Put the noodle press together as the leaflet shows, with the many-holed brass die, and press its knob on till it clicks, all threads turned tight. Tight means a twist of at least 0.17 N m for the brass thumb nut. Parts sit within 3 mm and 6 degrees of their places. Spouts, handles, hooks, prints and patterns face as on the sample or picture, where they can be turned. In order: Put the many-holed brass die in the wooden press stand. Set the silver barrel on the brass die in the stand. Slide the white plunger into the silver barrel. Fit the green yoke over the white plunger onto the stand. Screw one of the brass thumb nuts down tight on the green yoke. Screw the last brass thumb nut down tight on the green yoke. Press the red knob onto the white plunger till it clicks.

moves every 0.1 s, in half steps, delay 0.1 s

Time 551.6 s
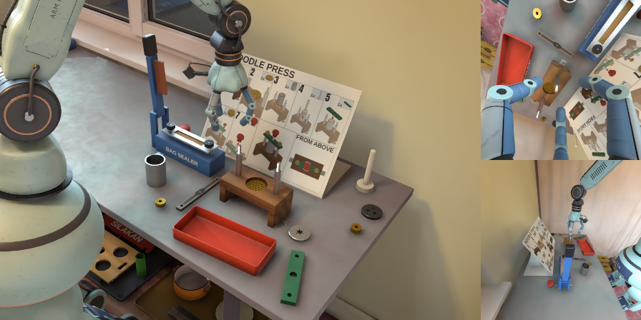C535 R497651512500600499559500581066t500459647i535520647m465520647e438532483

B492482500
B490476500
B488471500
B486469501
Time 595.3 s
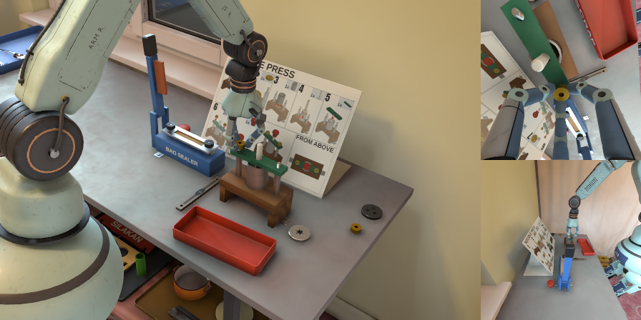C535 R505665508500600500404500527020t500482646i516510646m485508645e459541469

R498500500500608500500t500515493i482489490m518492490
R498500500500610500500t500516492
R498500500500610500500
R498500500500612500500
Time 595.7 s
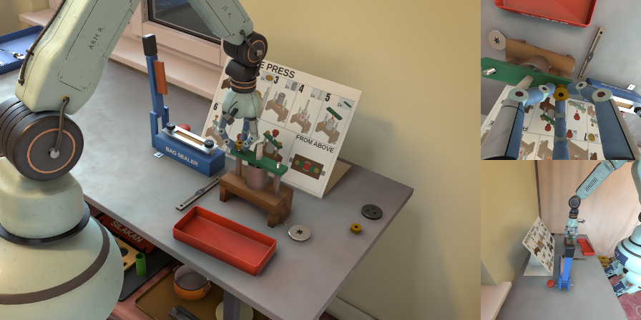C535 R506665508500600500454500589020t500482646i516510646m485507645e459541469

R496500500500612500500
R496500500500610500500
R496500502500610500500
R496500502500610500500
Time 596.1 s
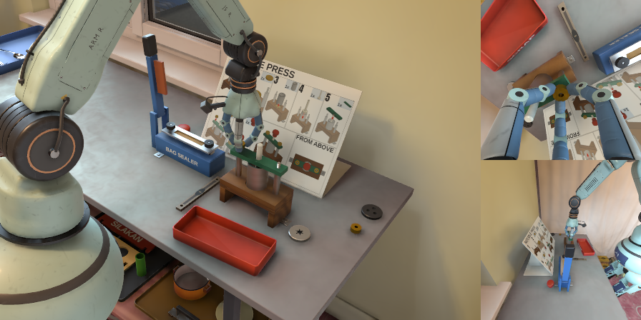C535 R506665508500600500536500593020t500482646i515510646m485507645e459541469

R496500502500610500500
R498500502500610500500
R498500504502612500500m520492489
R498500504502610500500
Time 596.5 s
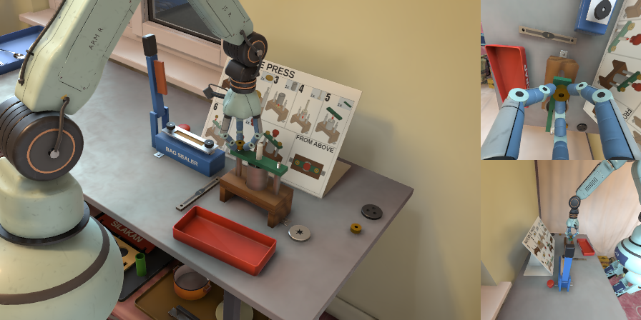C535 R505665507500600499593500536020t500483646i515510646m484508646e459541469

R498500504500608500500
R498500504500612500500
R500500504500610498500i483487489
R500500504500610498500
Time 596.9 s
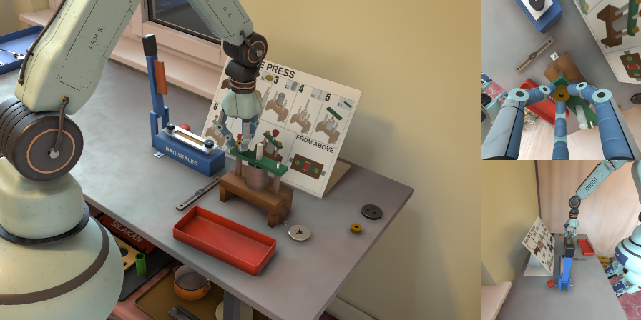C535 R505665507500600500589500455020t500483646i515511646m485508646e459541469

R500500504500610500500
R500500502500610500500
R502500502500610500500
R502500502500610498500
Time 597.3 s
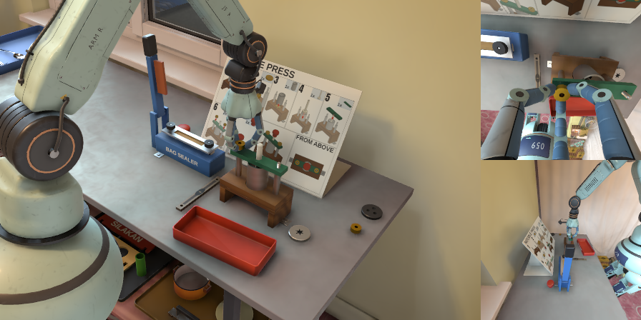C535 R505665508500600500526500403020t500483646i516510646m485509646e459541469

R502498502500610498500
R500498502500602500500t500511495i486490492m514494493
R500492500500564500500t500504499i495497498m505498498
R502486500500514500500t500499500i500501500m499500500
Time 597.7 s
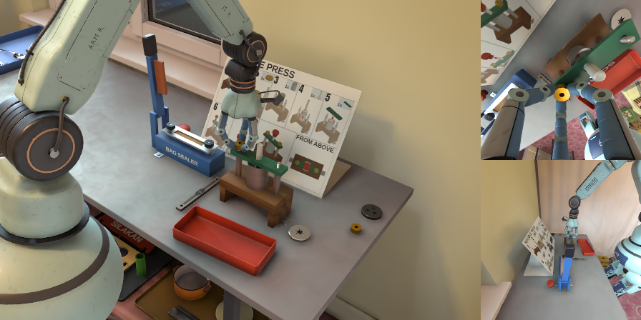C535 R505665508500600500452500412020t500483646i517510646m485509646e459541469

R500488500500456500500t500497500i502502500m497501500
R500492500500412500500t500497499i502501499m497501499
R500498500500392500500
R500500500500388500500m499501500
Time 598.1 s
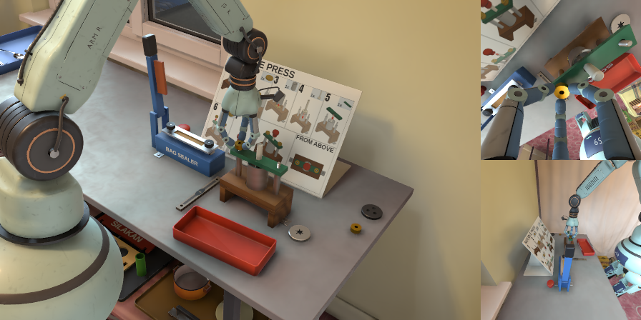C535 R505664508500600500490500400026t500480646i519512646m482510646e458540469

R500500500500390500500t500498500i501500500m499501500
R500500500500390502500t500498501m498502501
R500500500500390502500t500498501i501500501
R500500500500390500500
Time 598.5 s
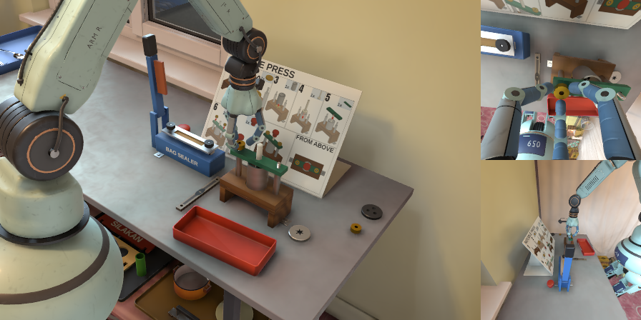C535 R505664508500600500567500426029t500477646i519512646m481511646e458540469

R500500500500388500500t500499500
R500500500500390502500
R500500500500388502500
R500500500500390500500
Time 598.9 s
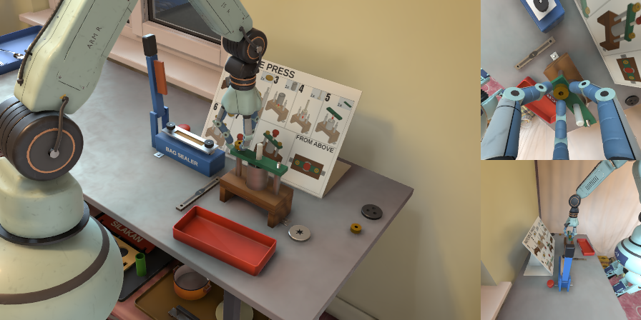C535 R505664508500600500600500501031t500476646i520512647m480512646e458540468

R500500498500390500500
R500500500500390500500
R500500500500390500500
R500500500500388500500
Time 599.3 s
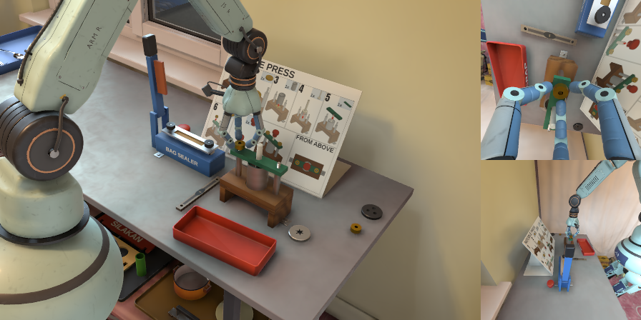C535 R505664508500600500567500574032t500476646i520512647m480512646e458540468

R500500500500388502500
R500500500500390502500
R500500500500392500500
R500500500500388500500
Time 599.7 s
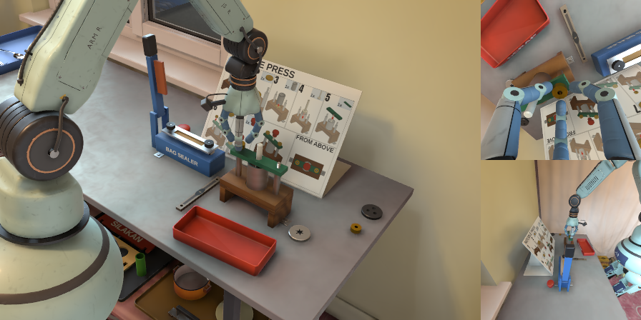C535 R505664508500600500490500599032t500476646i520512647m480512646e458540468

R500500500500390500500
R500500500500390500500
R500500500500390500500
R500500500500390500500
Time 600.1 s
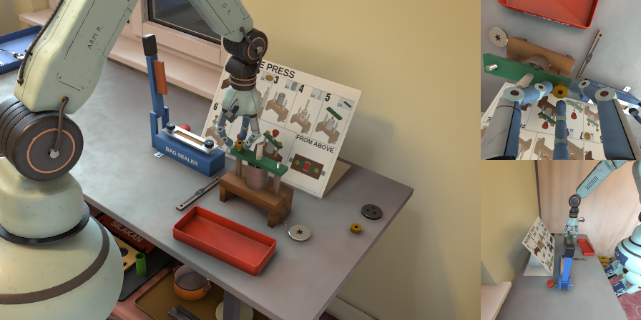C535 R505664508500600500419500559032t500476646i520512647m480512646e458540468

R500500500500390500500
R500502500500396500500t500505500i496497500m504498500
R500508500500422500500
R500512500500450500500i495497500m504498500
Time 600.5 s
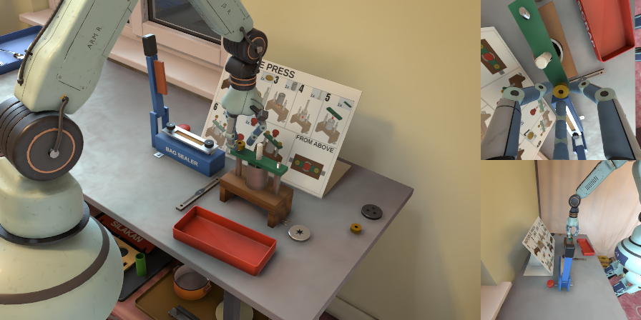C535 R505664508500600500401500484028t500478646i519511647m481511646e458541469

R500508500500474500500t500499500i498499500m504497500
Rt500499500i500500499m504497500
Rt500504498i494496497m504498498
R500502500t500511496i486492493m511494493
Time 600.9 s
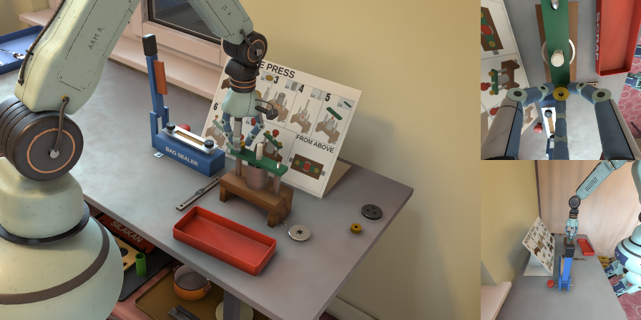C535 R505665508500600500405500468024t500479647i517510647m484509647e459541469

R500502500500504500500t500515494i481489490m517491490
R500502500500516500500t500511496i485491493m513493493
R500502500500536500500i485491492
R500502500500568500500
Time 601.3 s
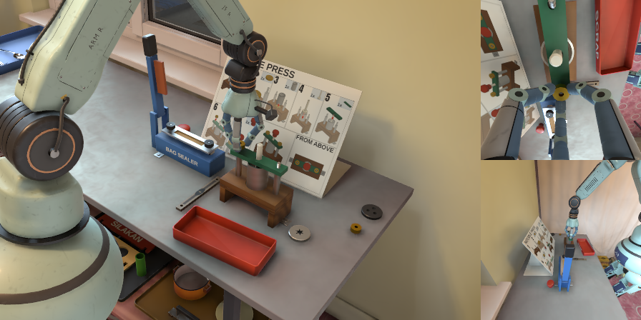C535 R505665508500600500403500476020t500482646i516510646m485508646e459541469

R500502500500596500500t500512494i483490490m515492492
R500502500500608500500t500514494i481489490m517492491
R500502500500610500500t500515492i479488488m518491489
R498502500500610500500
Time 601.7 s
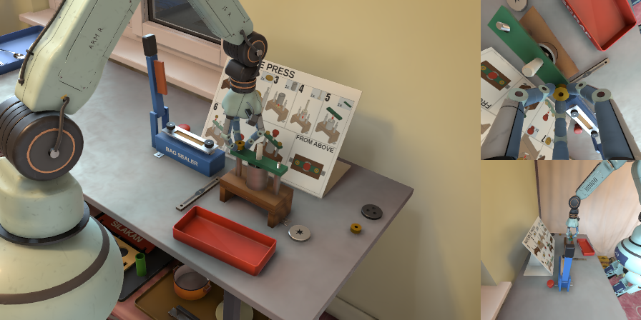C535 R505665508500600500411500546020t500482646i516509646m485508646e459541469

R498502500500610500500
R498502500500610500500
R498502500500610500500
R498502500500610500500
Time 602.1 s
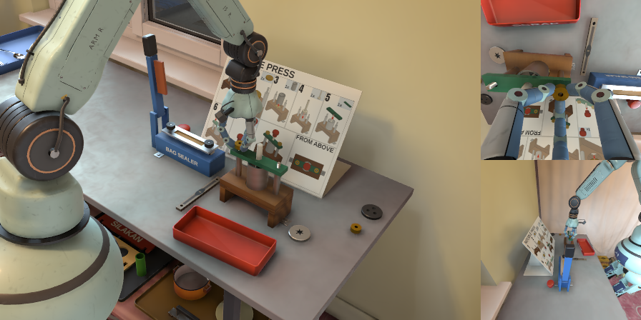C535 R506665508500600500475500597020t500481646i515509646m485507645e459541469

R498502500500610500500i481488489m519493490
R496502500500610500500
R496500500500610500500
R496500502500610500500
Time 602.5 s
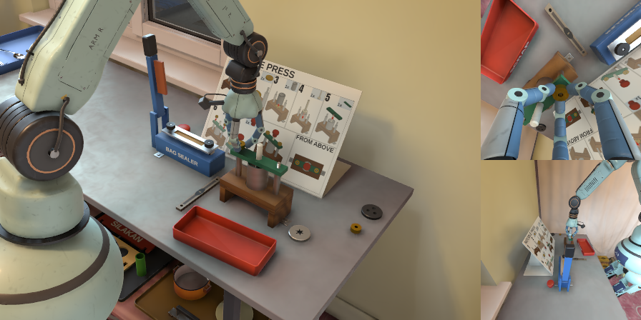C535 R506665508500600500555500584020t500482646i515510646m484507646e459541469

R498502502500610500500
R498502502500612500500
R498500502500610500500
R498500504500610500500t500515493i481487488m520493489
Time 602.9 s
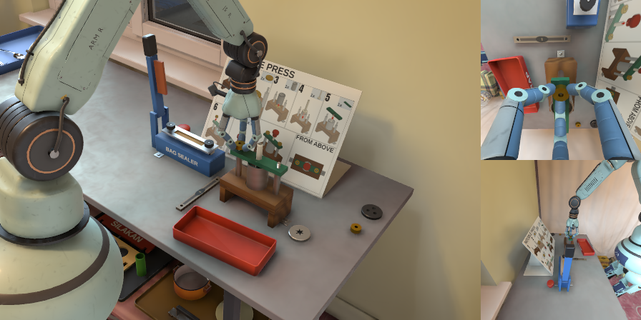C535 R506666507500600500599500515020t500482645i515510646m484508646e459541469

R498500504500610500500
R498500504500610500500
R500500504500610500500
R500500504500610498500
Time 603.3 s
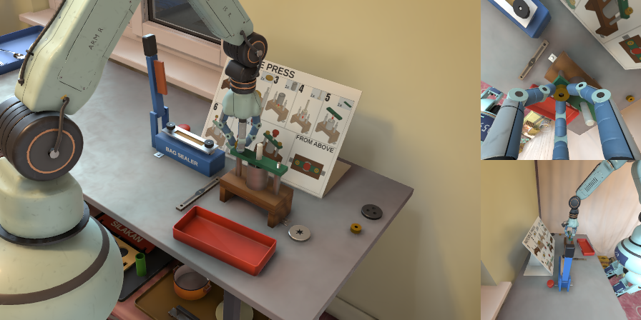C535 R505666508500600500578500437020t500483645i515510646m485509646e459541469

R500500502500612498500
R500500502502610500500
R500500502502610500500
R500500502500610500500
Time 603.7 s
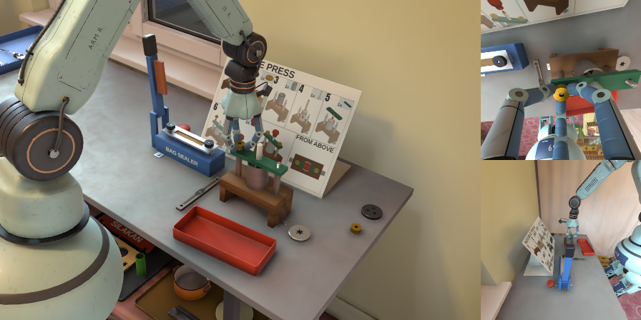C535 R505666508500600500506500400020t500483645i516510646m485509646e459541469

R500500502498602500500t500510495i484490491m515494492
R500494502500566500500t500504499i494496498m505498498
R500488500500516500500t500499500i500501500m499500500
R502488500500458500500t500497500i502502500m497501500
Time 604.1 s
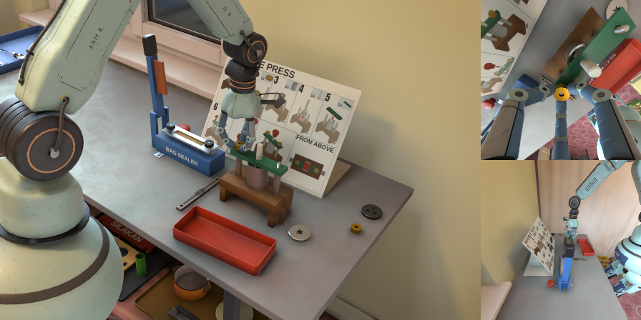C535 R505665508500600500449500414022t500482646i517510647m485510646e459541469

R500492500500412500500t500497499i502502499m497502499
R500498500500394500500
R500500500500388500500t500499500m499501500
R500500500500390500500i501500500m499501501
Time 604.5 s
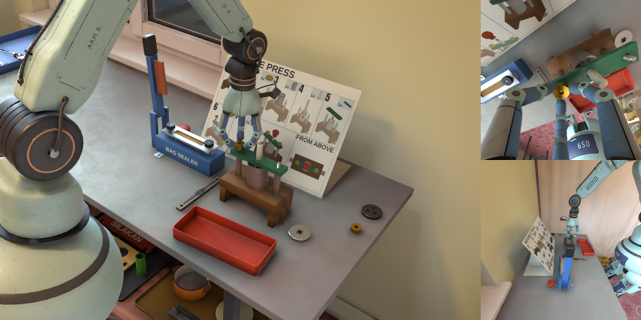C535 R505664508500600500511500401028t500479645i519513646m482511645e458540469

R500500500500390500500t500499501i501500500m498501501
R500500500500388502500t500498501i501500500
R500500500500390502500
R500500500500390500500i501499500
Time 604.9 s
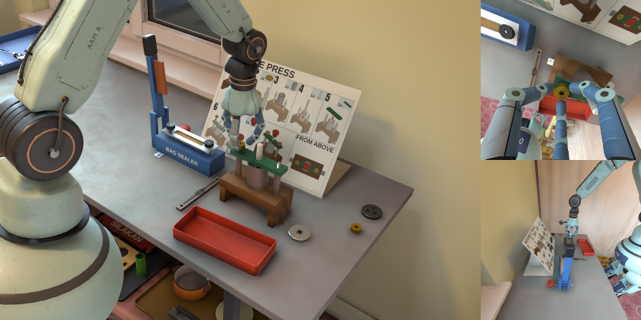C535 R505664508500600500581500442030t500477646i520513646m480512646e458541469

R500500500500390500500t500499500
R500500500500390500500m499500500
R500500500500388502500
R500500500500390502500
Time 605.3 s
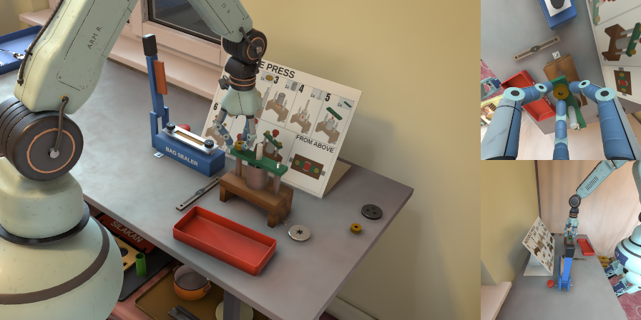C535 R505664508500600500598500521031t500476646i520512646m480512646e458540468

R500500500500390500500
R500500500500390500500
R500500500500390500500
R500500500500390500500
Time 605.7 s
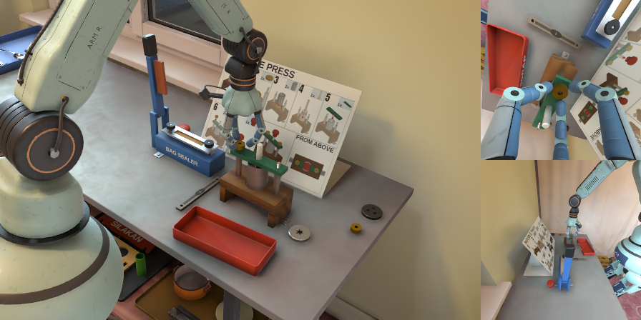C535 R505664508500600500550500587032t500476646i520512646m479512646e458540468

R500500500500390500500
R500500500500390500500
R500500500500390500500
R500500500500390500500
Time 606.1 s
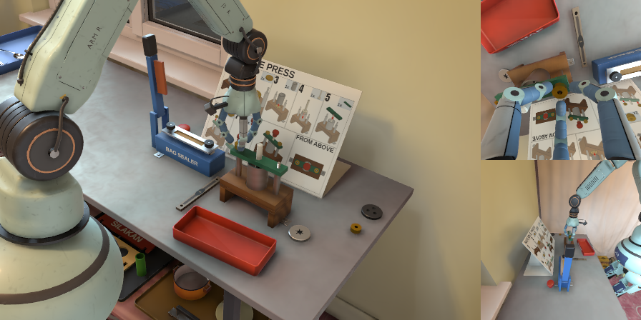C535 R505664508500600500469500595032t500476646i520512646m479512646e458540468

R500500500500390500500
R500500500500390500500
R500500500500390500500
R500500500500390500500
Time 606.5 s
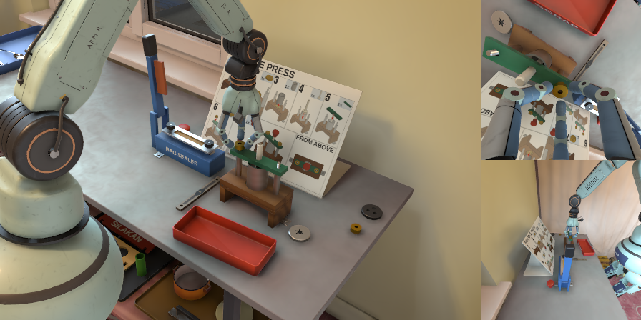C535 R505664508500600500409500541032t500476646i520512646m479512646e458540468

R500502500500394500500t500504500i496498500m504498500
R500508500500418500500
R500512500500448500500t500504500i496498500m504498500
R500508500500476500500t500505500i498499500m504498500
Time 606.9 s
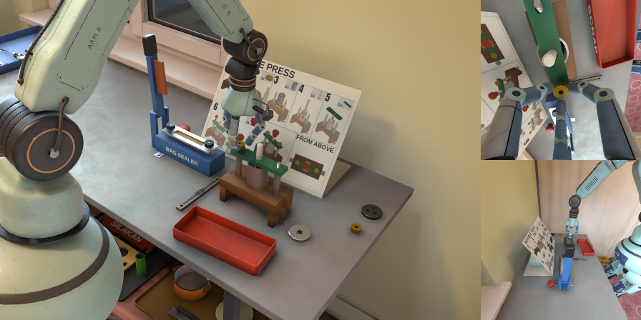C535 R505665508500600500403500474026t500479646i518510647m482511646e459541469

R500504500t500499500i501500500m504498500
Rt500499500i501500500m504497500
R500502500500500500500t500506498i492495497m506496497
R500502500500502500500t500513495i484491492m513492492
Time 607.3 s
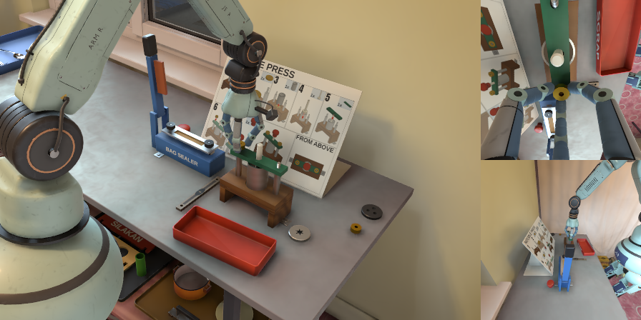C535 R505666508500600500405500468023t500480647i518510647m485509647e459541469

R500502498500516500500t500517492i479488488m519489487
R500502500500536500500t500511495i486491492m513493492
R500502500500568500500t500511494i485491492m514493492
R500502498500596500500t500510496i486492493m512494494
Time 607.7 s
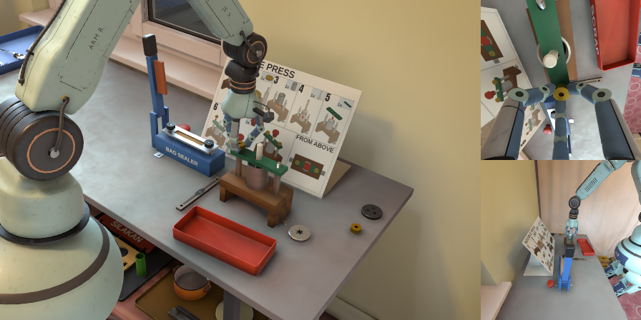C535 R505666508500600500400500496020t500482646i517510646m486508645e459541469

R500502498500610500500t500512494i484491491m514493492
R500500498500610500500t500514494i482490490m517492491
R498500498500610500500t500516492i480489488m519491489
R498502498500612500500i481489489
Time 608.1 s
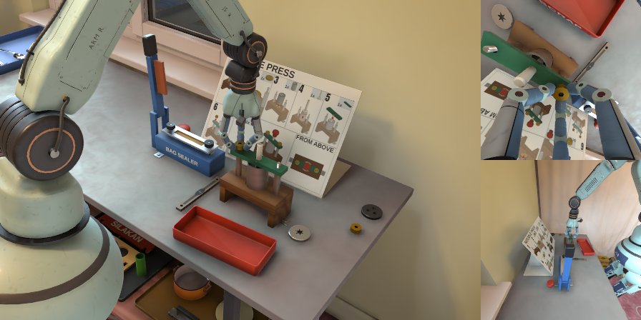C535 R506666508501600500429500571020t500482646i516510646m485508646e459541469

R498500500500610500500
R496500500500612502500
R496500500500610502500
R496500500500610500500
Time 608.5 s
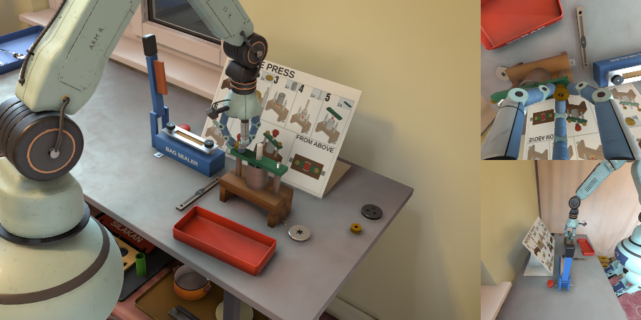C535 R506666508500600500506500600020t500482646i516510646m485508646e459541469

R496500502500608500500
R496500502500610500500
R496500502500612500500
R496500502500612500500
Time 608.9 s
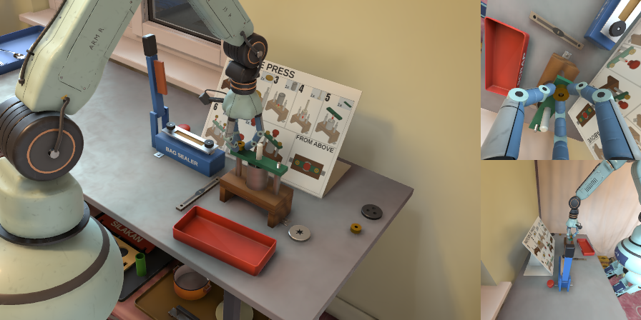C535 R506666507500600500578500563020t500482646i515510646m485508646e459541469

R496500504500608500500
R498500504500612500500i482487489m520492489
R498500504502612500500
R498500504502610500500
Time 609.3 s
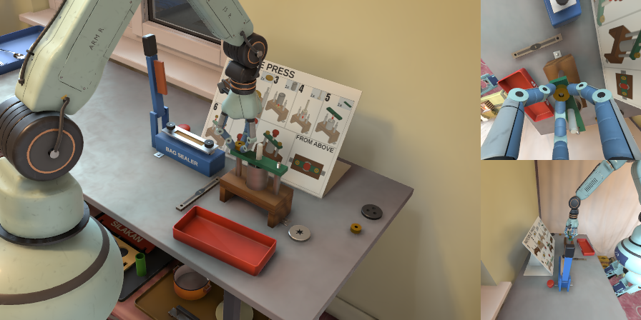C535 R505666507500600500599500485020t500483646i515510646m485508646e459541469

R500500504500612500500
R500500504500610500500
R500500504500610498500
R500500504500612498500
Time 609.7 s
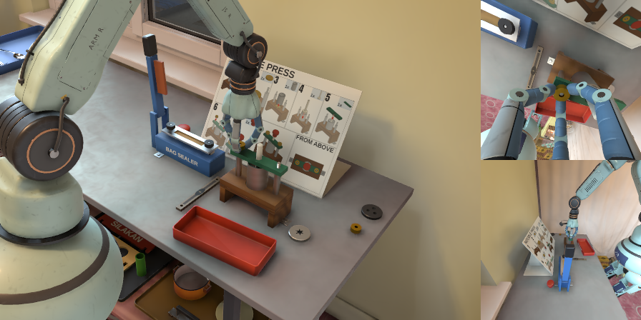C535 R505666508500600500555500416020t500483646i516510646m485509646e459541469

R500500504500610500500
R502500502500610500500
R502500502500610498500
R502498502500604498500t500511495i485490492m515494492
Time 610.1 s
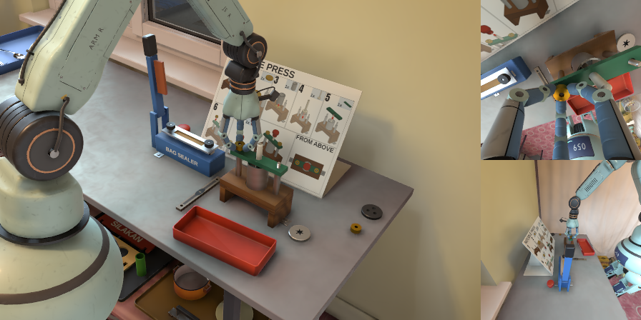C535 R505666508500600500475500403020t500483646i516510646m485509646e459541469

R502492500500564500500t500504499i495497498m505498498
R502488500500514500500t500499500i501501500m499500500
R502488500502458500500t500497500i502502500m497501500
R500490500502412500500t500497499i503501499m498501499
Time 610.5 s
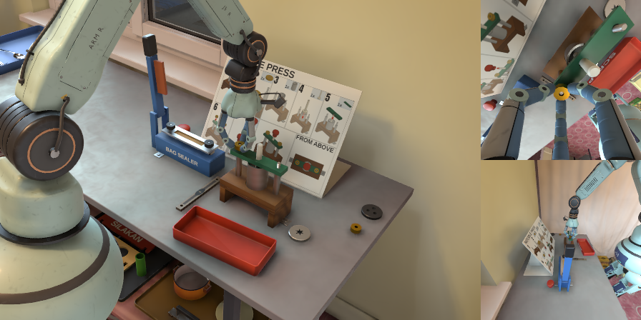C535 R505665508500600500461500408024t500481646i518512647m482510647e458541469

R500496500500392500500m499501499
R500500500500388500500m498502500
R500502500500390500500t500498500i501500500
R500502500500388500500t500498501m498501501
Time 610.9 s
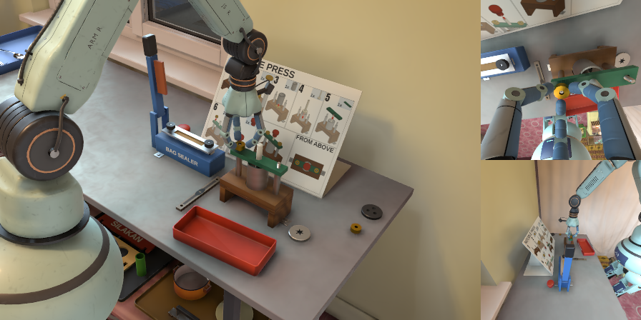C535 R505664508500600500541500409029t500478646i520512646m481511646e458540468

R500500500500390500500t500498501i501500501
R500500500500390500500
R500500500500388500500
R500500500500388500500
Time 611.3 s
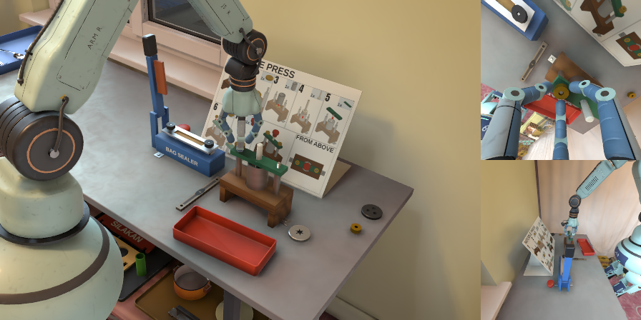C535 R505664508500600500595500470032t500476647i521512647m480512647e458541468

R500500500500390500500
R500500500498388500500
R500500500498390500500
R500500500500390502500
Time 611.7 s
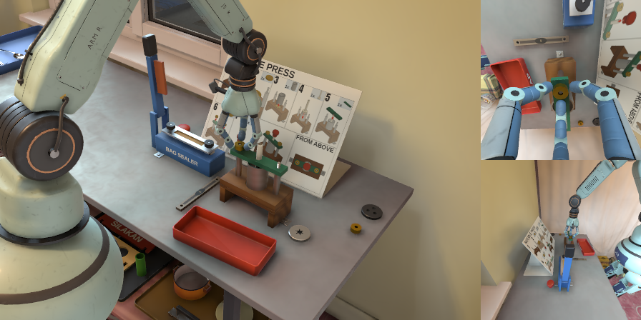C535 R505664508501600500586500550032t500476647i521512647m480512647e458541469

R500500500500390502500
R500500500500392500500
R500500500500388500500
R500500500500388500500
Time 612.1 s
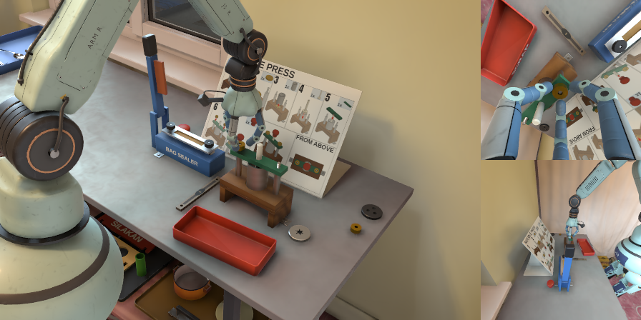C535 R505664508500600500520500598032t500476647i521512647m480512647e458541469

R500500500500390500500
R500500500500388500500
R500500500500390500500
R500500500500390500500
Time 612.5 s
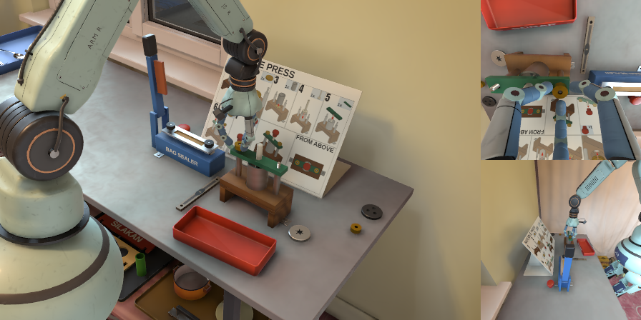C535 R505664508500600500442500581032t500476647i521512647m480512647e458541469

R500500500500388500500
R500500500500388500500
R500500500500390500500
R500502500500394500500t500505500i495497500m505498500
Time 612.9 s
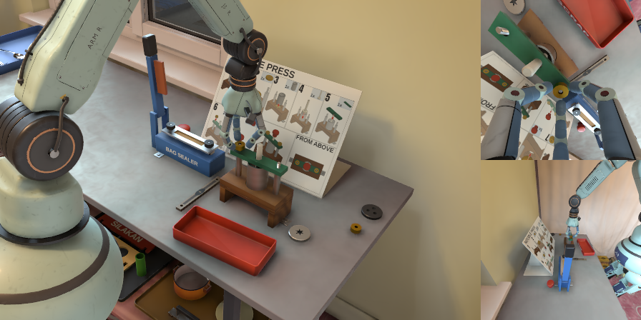C535 R505664508500600500401500511032t500476647i521512647m480512647e458541469

R500506500500418500500
R500512500500450500500t500505500i495497500m505497500
R500510500500474500500t500501500m505497500
Rt500503499i495497498m504498498
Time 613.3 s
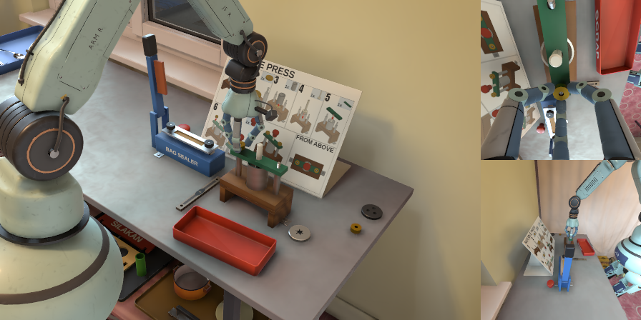C535 R505666508500600500405500468023t500481647i517510647m484509647e459541469

Rt500509496i488492494m511494494
Rt500515493i481488489m518490489
R500502500500504500500t500516492i479487487m520489488
R500502500500518500500t500514493i481488488m519490489
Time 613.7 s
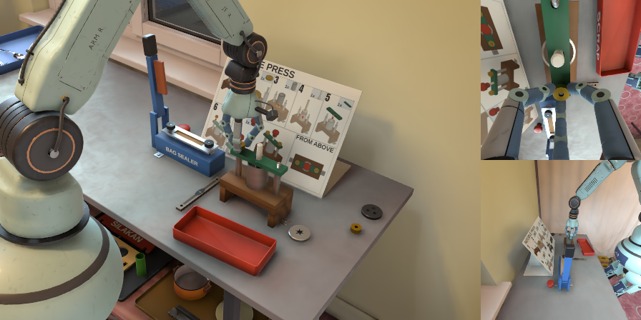C535 R505666508500600500405500468020t500482646i516510647m485508646e459541469

R500502500500536500500t500514493i480488488
R500502500500568500500t500516492i479487487m520490488
R500502500500594500500t500518491i476486485m522488486
R500502500500606500500t500520489i474485482m525487483
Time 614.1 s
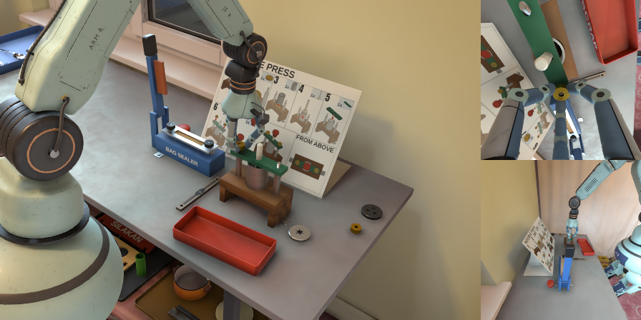C535 R505666508500600500401500515020t500482646i516509646m485508646e459541469

R498500498500608500500t500521488i473484481m526486482
R498500498500608500500m526487483
R498500500500608500500
R498500500500608500500
